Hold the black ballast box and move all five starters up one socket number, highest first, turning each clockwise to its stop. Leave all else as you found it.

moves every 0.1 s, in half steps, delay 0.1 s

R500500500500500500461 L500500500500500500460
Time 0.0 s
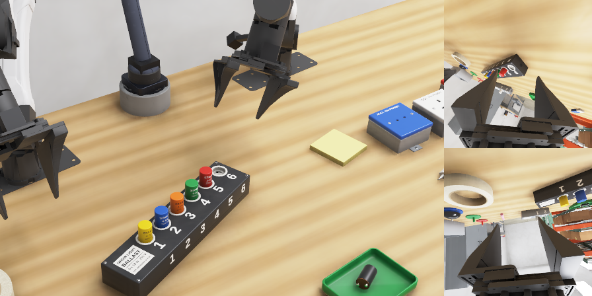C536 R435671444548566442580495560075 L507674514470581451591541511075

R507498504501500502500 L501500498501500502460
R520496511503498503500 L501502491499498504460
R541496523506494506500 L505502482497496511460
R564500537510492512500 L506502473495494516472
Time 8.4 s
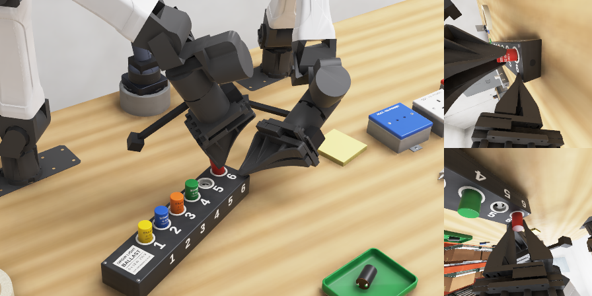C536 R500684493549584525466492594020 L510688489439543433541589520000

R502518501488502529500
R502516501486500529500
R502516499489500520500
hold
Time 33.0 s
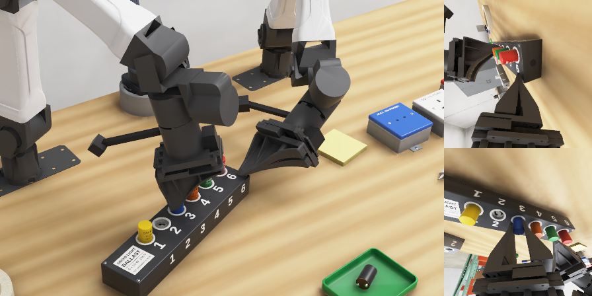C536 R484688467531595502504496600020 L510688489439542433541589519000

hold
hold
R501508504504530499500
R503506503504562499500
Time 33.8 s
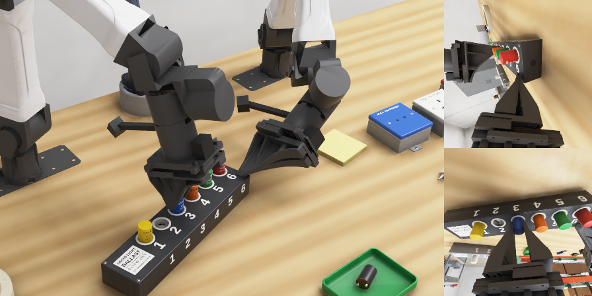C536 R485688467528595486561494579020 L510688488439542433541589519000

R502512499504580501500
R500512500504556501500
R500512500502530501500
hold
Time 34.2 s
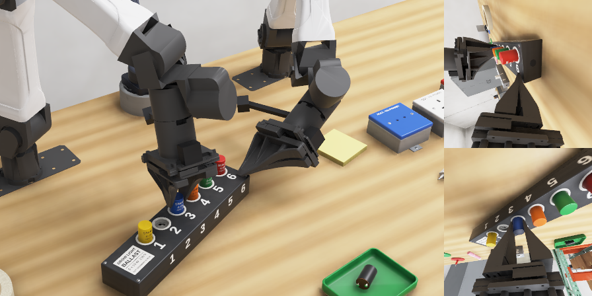C536 R485688467519595476590493543020 L510688488439542433541589519000

hold
R501504502502506501516
R501498502501504502500
R500498500500502500500
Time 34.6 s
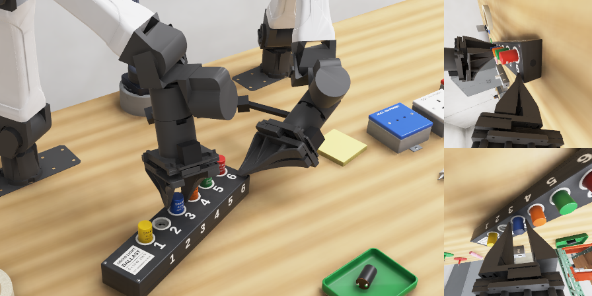C536 R485688467519595475590493543035 L510688488439542433541589519000

R502496499500502500500
R502476499
R498454494
R488454474499504498500
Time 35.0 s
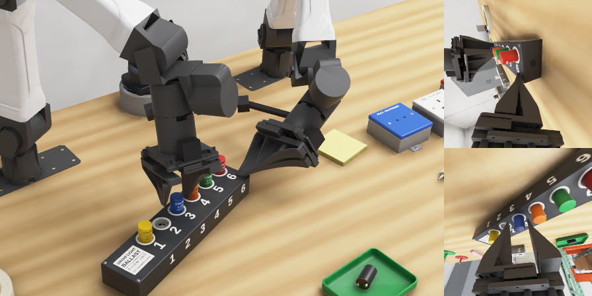C536 R484685467518595475590494543036 L510688488439542433541589519000

R475466451499508498500
R459484429499510498500
R455494420499510498500
R461504433499508498500
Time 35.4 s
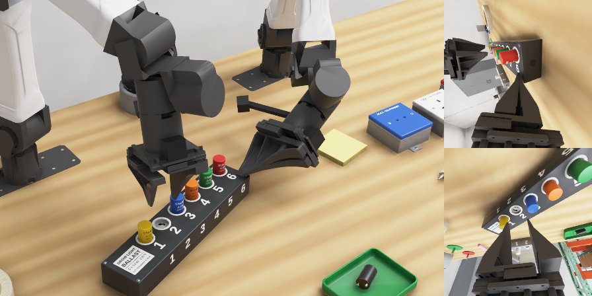C536 R479680456517595474592494538036 L510688488439542433541589519000

R474510456
R485524477502504499500
R494534494
R497540503
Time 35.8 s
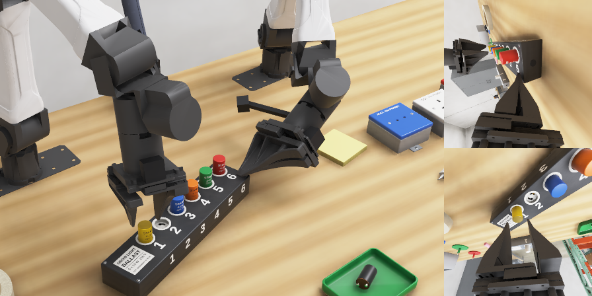C536 R475681448517595473593493535036 L510688488439542433541589519000

R499534502
R499522502
hold
hold
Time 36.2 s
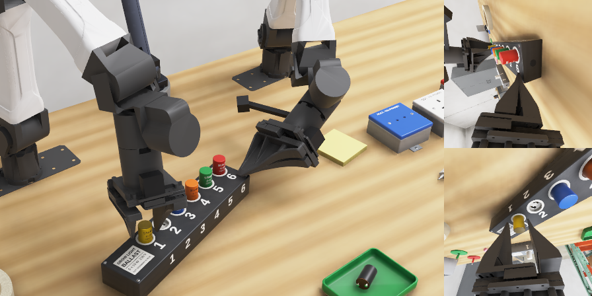C536 R474688449517595473593493535036 L510688488439542433541589519000

R501502502500500500478
hold
hold
hold
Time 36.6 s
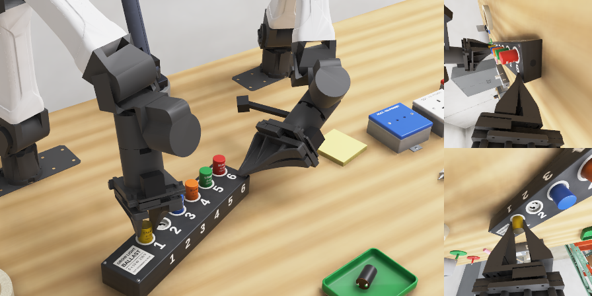C536 R475688449517595474593493535020 L510688488439542433541589519000

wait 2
R498500501498474501490
R497498503498444501500
R497498505496416499500
R497500505496402499500
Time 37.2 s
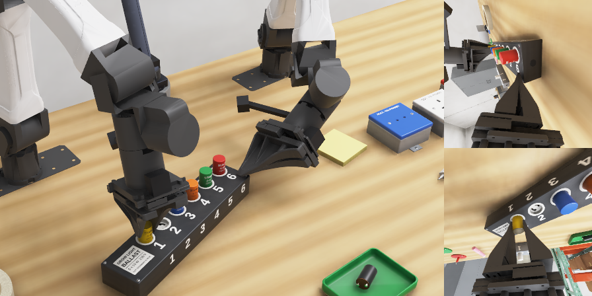C536 R474688449521595476587493549020 L510688488439542433541589519000

R497502505494394500500
R497502505494398500500
R497502503496420499500
R497498505498446501500
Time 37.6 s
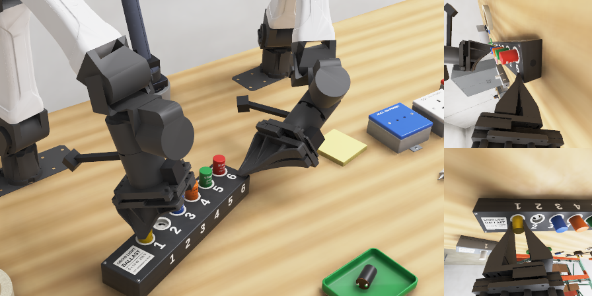C536 R474688449533594491537495593020 L510688488439542433541589519000

R499492504500466500500
R499484502500480500500
R501476504500492500500
R499470504501502502500
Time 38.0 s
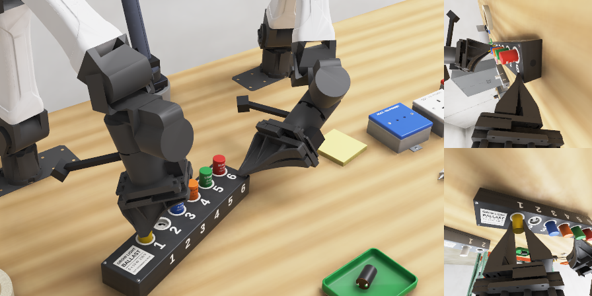C536 R474686450535594500510496599020 L510688488439542433541589519000

R501472502500508500500
R502476499500510500500
R506486506497506505500
R511494515495502510500
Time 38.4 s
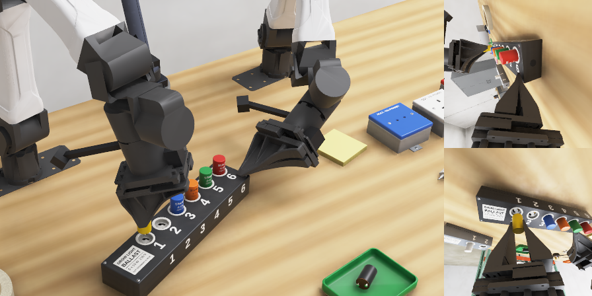C536 R474682450534594499515496599020 L510688488439542433541589519000

R518504526491502519500
R522510531489502524500
R523516533490502522500
R518518530493502517500
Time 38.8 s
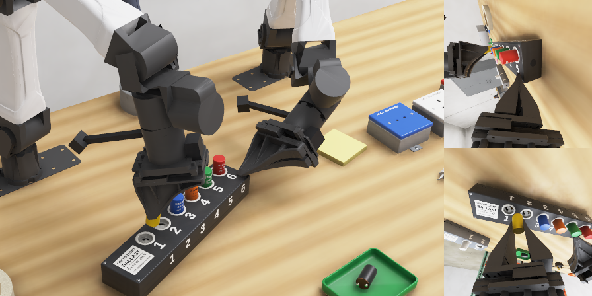C536 R478683455522597492516504599020 L510688488439542433541589519000

R510516520
R503510510
R501506504
hold
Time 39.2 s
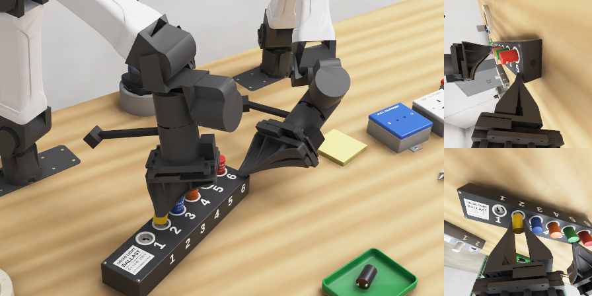C536 R479685459517598490517507598020 L510688488439542433541589519000

hold
R498502501
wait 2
R498506501501500502500
R498508499
R500510500501498502500
R502508501501498502500
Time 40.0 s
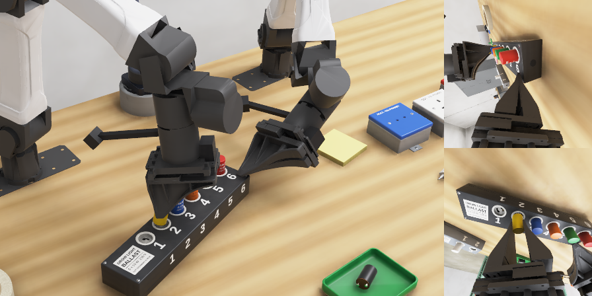C536 R479686459517598490517507598020 L510688488439542433541589519000

R505508503
R507506504502500499500
R505506503505500490500
R498506501511500480500
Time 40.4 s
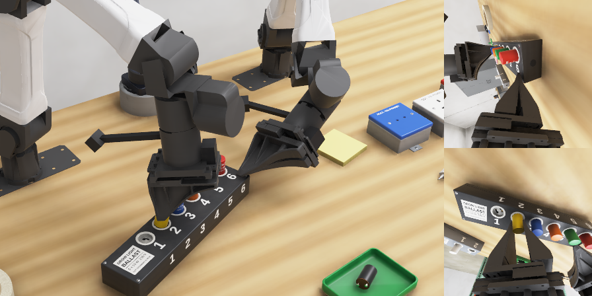C536 R480687459516598491516507598020 L510688488439542433541589519000

R496508501513500473500
R496512501515500473500
R496512501
R499510502506498494500
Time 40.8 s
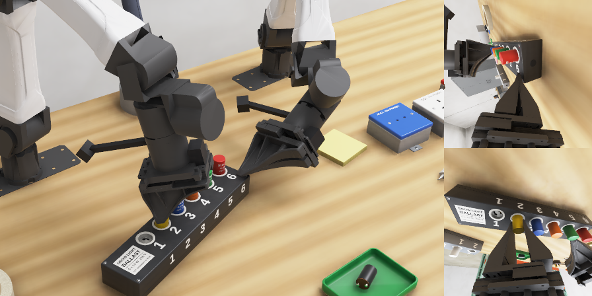C536 R479688458531595497517497598020 L510688488439542433541589519000

hold
hold
R501506502502530499500
R501504502502560499500
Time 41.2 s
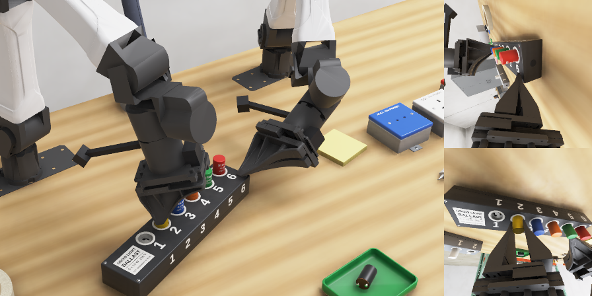C536 R479688458534594499516496599020 L510688488439542433541589519000

R500504500504590501500 L510600545
R500504500507602502500 L510598545
R500506500505608503500
R500508500505602503500
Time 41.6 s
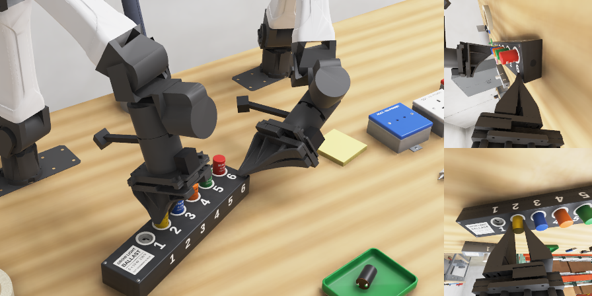C536 R480688458529594484563494577020 L510688488439542433541589519000

R499510498504580501500
R498508501504554501500
R498508501502530501500
hold
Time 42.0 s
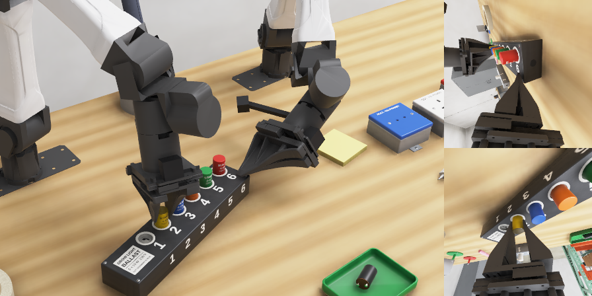C536 R480688458517595473594493533020 L510688488439542433541589519000

L510600547
hold
L508598546
hold
R499508502504510501516
R499504502502506501500
R501500502501504502500 L510594545
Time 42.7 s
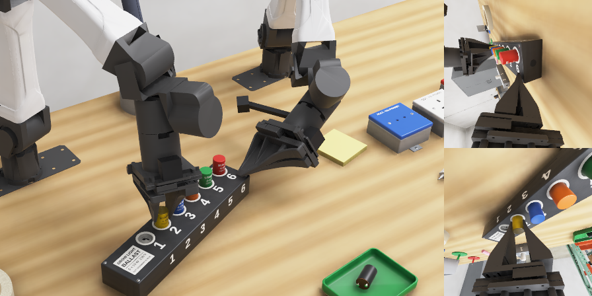C536 R480688457516595473595493531020 L510688488439542433541589518000

R499498498500502500500 L507576536533492492500
R499494498500502500500 L506552525524494495500
R501478502 L505522517516496497500
R498458501 L505492509510498497500
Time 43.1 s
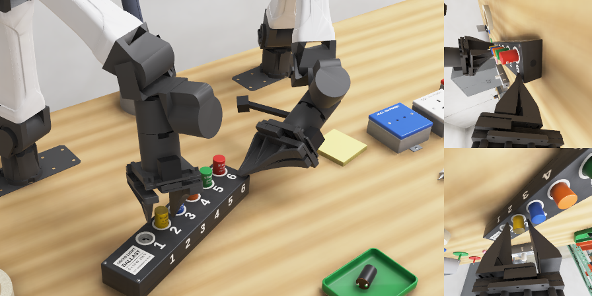C536 R480687458515595473595494531036 L510688488439541433540590519000

R494436500 L509464510508500498500
R489422505 L515436508501500498525
R481418512 L522420512497498497500
R474422518499500498539 L525420520497498497540
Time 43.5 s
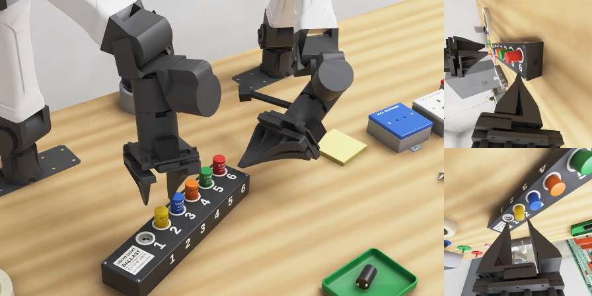C536 R478677458515595473595494531036 L511682491438544435540589523007

R468436520 L528438525498500499533
R467448521 L527456527500500500529
R474466518500500500500 L524472524
R481480512 L517480520
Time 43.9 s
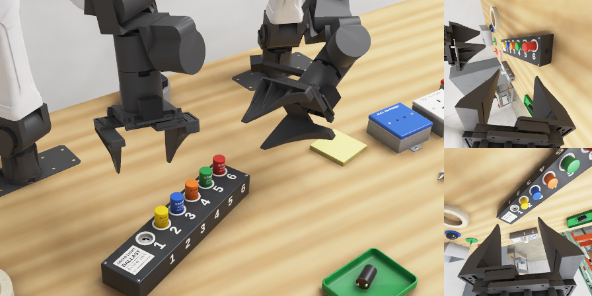C536 R473665462515595473595494531075 L516670495439544434541589522075

R491490505 L511486509
R497494503
hold
hold
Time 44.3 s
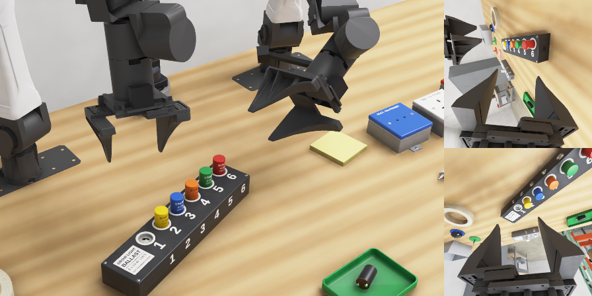C536 R470662463515595473595494531075 L518668497439545434541588523075

hold
hold
hold
hold
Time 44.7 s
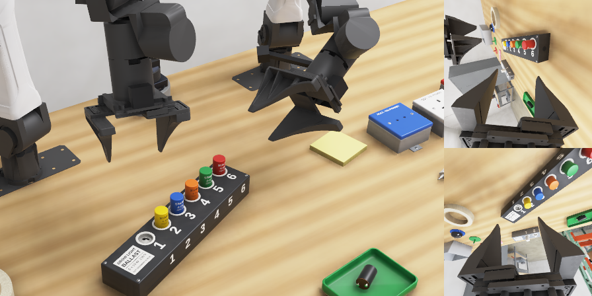C536 R470662463515595473595494531075 L518668497439545434541588523075

hold
hold
hold
hold
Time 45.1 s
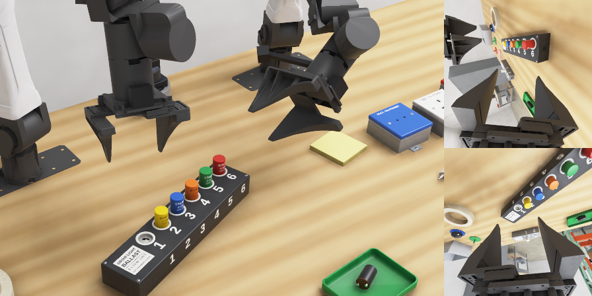C536 R470662463515595473595494531075 L518668497439545434541588523075

done
